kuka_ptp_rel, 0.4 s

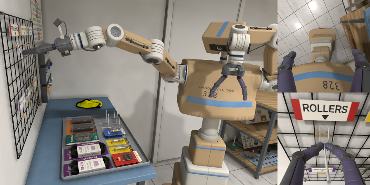R joints 120 17 90 45 25 13 -23, 504 -820 493, 39 -89 -25, -92 -40 0, 0, tips 0 -7 146, 0 9 147. L joints 154 -18 -107 76 -64 66 -79, 282 -42 339, 0 0 -100, 0 -100 0, 126, tips 0 75 146, 0 -74 147. Torso joints 486. Base. Camera 1131 -384 566, -96 -7 -28, -9 99 7

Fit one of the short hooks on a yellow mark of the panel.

R: PTP_REL {A1 -0.13, A2 3.12, A3 1.15, A4 -6.30, A5 -0.13, A6 4.00, A7 0.76}
R: GRIP(0.6)
L: PTP_REL {A1 -0.05, A2 0.16, A3 0.03, A4 0.15, A5 -0.02, A6 -0.10, A7 -0.01}
